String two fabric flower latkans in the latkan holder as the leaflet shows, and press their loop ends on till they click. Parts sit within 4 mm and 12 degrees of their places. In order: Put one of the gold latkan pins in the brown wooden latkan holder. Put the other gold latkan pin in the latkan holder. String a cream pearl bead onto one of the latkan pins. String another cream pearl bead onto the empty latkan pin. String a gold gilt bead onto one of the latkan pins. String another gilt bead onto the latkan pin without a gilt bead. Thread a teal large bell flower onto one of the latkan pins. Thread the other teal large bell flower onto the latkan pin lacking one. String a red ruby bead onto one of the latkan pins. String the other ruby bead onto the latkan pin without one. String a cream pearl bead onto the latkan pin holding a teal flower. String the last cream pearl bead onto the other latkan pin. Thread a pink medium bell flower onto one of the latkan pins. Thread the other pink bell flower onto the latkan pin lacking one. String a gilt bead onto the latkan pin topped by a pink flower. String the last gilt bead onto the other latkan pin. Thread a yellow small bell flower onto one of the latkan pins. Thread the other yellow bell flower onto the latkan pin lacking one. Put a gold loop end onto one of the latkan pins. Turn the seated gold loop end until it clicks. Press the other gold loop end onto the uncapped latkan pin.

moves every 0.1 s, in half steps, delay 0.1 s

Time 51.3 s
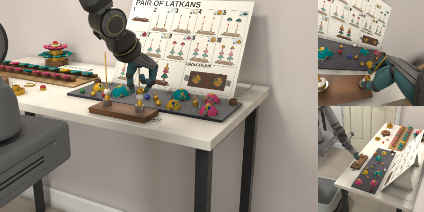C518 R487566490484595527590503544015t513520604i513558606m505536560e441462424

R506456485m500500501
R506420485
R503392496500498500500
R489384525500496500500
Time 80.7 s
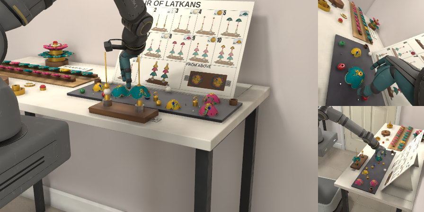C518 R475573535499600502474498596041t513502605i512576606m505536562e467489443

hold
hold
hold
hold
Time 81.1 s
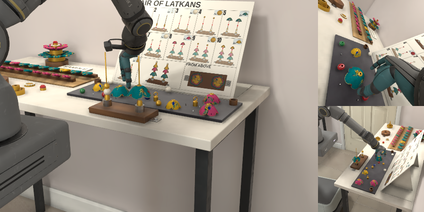C518 R475573535499600502474498596041t513502605i512576606m505536562e462486447

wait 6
R486512496
R475526491500502500500
R472532491
R480530493
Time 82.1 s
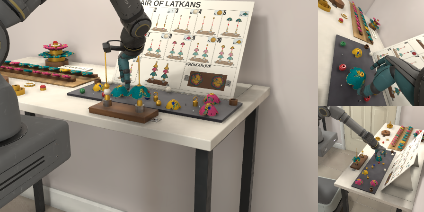C518 R473575535499600502474498597041t513502605i512576606m505536562e462486447

R489522497
R496516500
hold
R500504500
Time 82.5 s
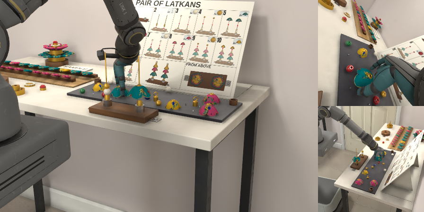C518 R470579534499600502475498597041t513502605i512576606m505536562e462487447

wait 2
Rt499502500i500497500
hold
Ri500497500
Rt500502500i500497500
Ri500497500
Rt500502500i500497500
Rt500502500i500496500
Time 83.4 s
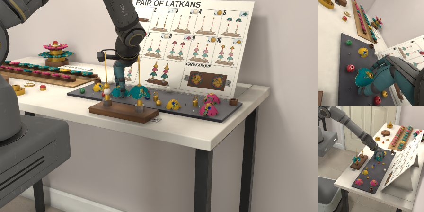C518 R470580534499600502475498597037t513505605i513571606m505536562e463488447

hold
Rt500502500i500496500
Rt500499500i500499500m500500499
R500500500495500498500
R499496503484500495500t500501500i500499500m500500498
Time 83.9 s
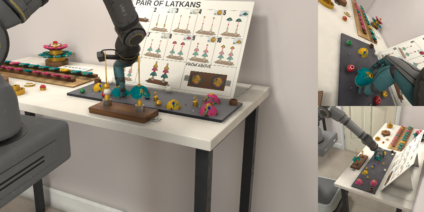C518 R470580534499600502475498597035t512505605i512569606m505536562e463488447

R498494505474500494500
R498490508467500491500
R498492508471500493500
R498494505481500495500
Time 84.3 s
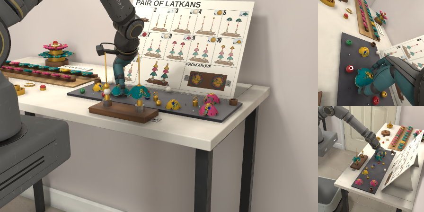C518 R470579534503599489475512596035t512505605i512569606m505536560e456487452

hold
hold
hold
R506498506500510500500
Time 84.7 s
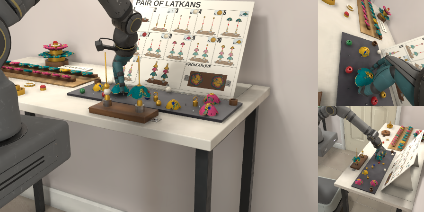C518 R470578535504598483475518595035t512505605i512569606m505536560e453488456

R510498513500520500500
R514498522502530499500
R516500525502538499500
R517500527500542500500
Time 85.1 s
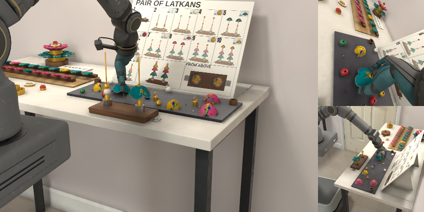C518 R471578537502598482486518597035t512505605i512569606m505536560e451489457

R517500527500542500500
R516498525500538500500
R515500523502534499500
R514500520503522498500
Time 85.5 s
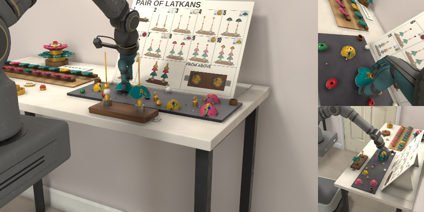C518 R474578541498598482508518598035t512505605i512569606m505536560e447491460

R513500518506512499500
R514502517510504497500
R516502521512502498500
R517502522512500498500
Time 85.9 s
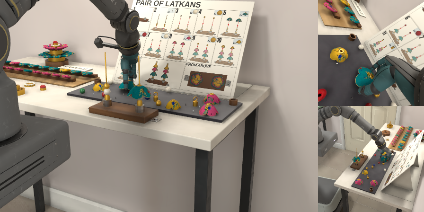C518 R476579544498599486516514598035t512505605i512569606m505536560e446492462

R515502523513500499500
R514502520512500498500
R513502518512500498500
R508504509515500498500
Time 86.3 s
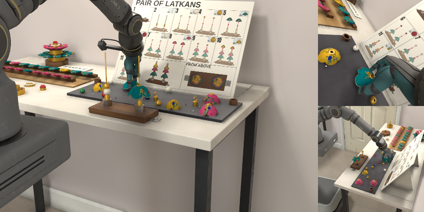C518 R479579548499600493516507598035t512505605i512569606m505536560e448495462

R504506503517500497500i501498500
R502504499515500498500
hold
R500500500
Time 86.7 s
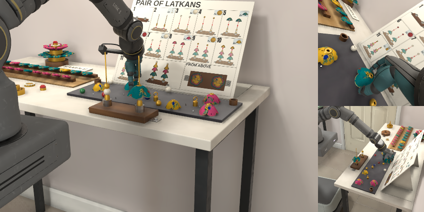C518 R479580549500600502516498599035t512505605i513568606m505536560e451494460

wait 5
Rt501502500
R500502500
hold
Ri499499500
hold
hold
Rt500501500i500499500
R500502500498500501500t500499500i501500500
R503502501498498508500i501501500
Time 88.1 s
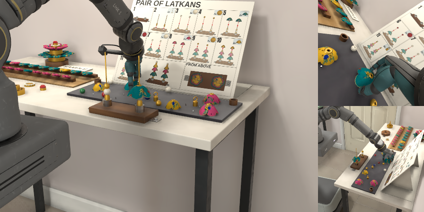C518 R479580550500600502516498599035t513505605i512568606m505536560e452494460

R504502503496498518500t500498500i500502500
R504502503498496524500t500497500i500503500
R505502504498496529500i500502500
R504504503498496529500
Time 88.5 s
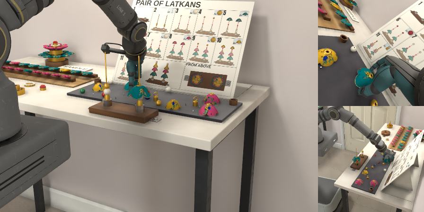C518 R479580550493600501515501599038t512503605i513570606m505536560e454496460

R505504502496498530500
R505506502493498529500
R505506502492498527500t501499500
R503506501495496519500
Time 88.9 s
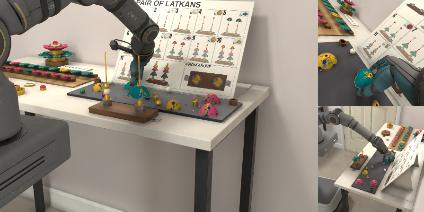C518 R479581550477597498513505599040t512502605i513571606m505536560e459503460

R500504500497498511500
hold
hold
hold
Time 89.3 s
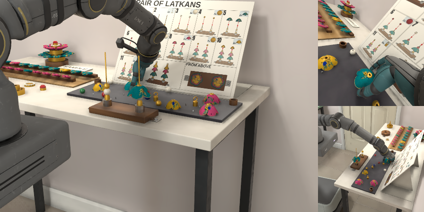C518 R479581550468595495511509599041t513501605i513571606m505536560e460508461

R500500500t500502500i500498500m500500502
R500498500t500504500i500496500
hold
Rt500504500i500496500
Rt500501500i500498500
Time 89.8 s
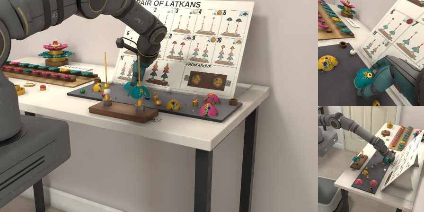C518 R479581550468595495511509599038t513502605i513570606m505536562e460508461

R502498499m500500499
Rm500500498
R502496499t500502500
hold
R500494500m500500499
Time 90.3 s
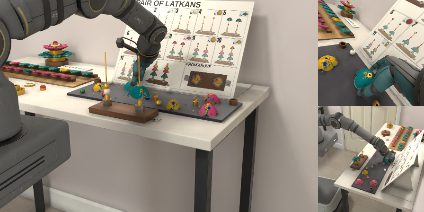C518 R479581550468595495511509599039t513502604i513569606m505536561e460508461

R500492500
R500486500
R501468493500506500500
R501444486500514500500e487436485
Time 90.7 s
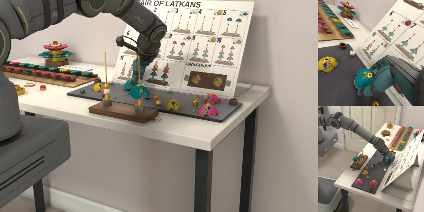C518 R479580550468595495511509599039t513502604i513569606m505536560e460508461

R501418465500524500500e479396466
R499404445500532500500e469374449
R498402428500538500500e460366433
R497408417500542500500
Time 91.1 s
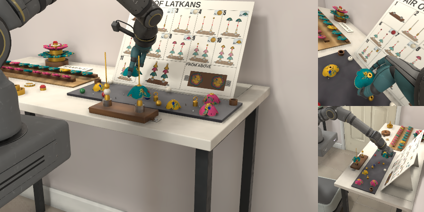C518 R479567545468595500524509597039t513502604i513569606m505536560e457494457

R497418412500544500500
R495424409500544500500
R494430407498544501500
R491432402498544501500
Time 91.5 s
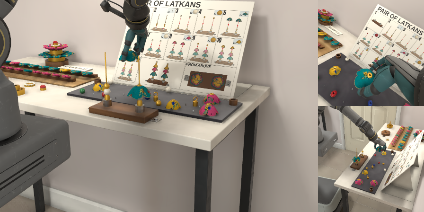C518 R479553531469595508548508588039t513502604i513569606m505536560e449474444

R487438395498542501500
R481444393498540501500
R476460404498532501500
R475476422498524501500
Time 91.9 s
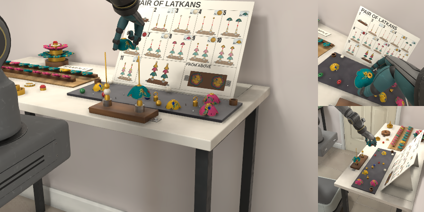C518 R477543514472595515567508574039t513502604i513569606m505536560e437463430

R480492449
R488498470498506501500
hold
R498500497
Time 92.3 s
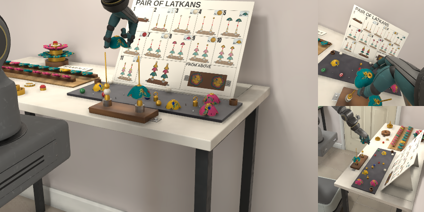C518 R473541506473595517573508568039t513502604i513569606m505536560e430459420

hold
hold
hold
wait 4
R481500490500504500500t500501500i500499500
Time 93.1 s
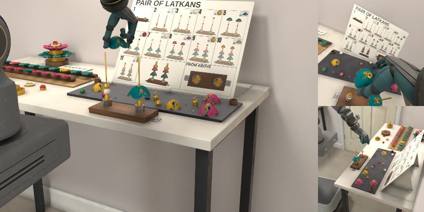C518 R473541505473595517573509568039t513502604i513569606m505536560e430459420

R462500482500508500500t500499500i500499500
R453506478500508500500t500501500
R461512483500508500500t500501500
R476524490
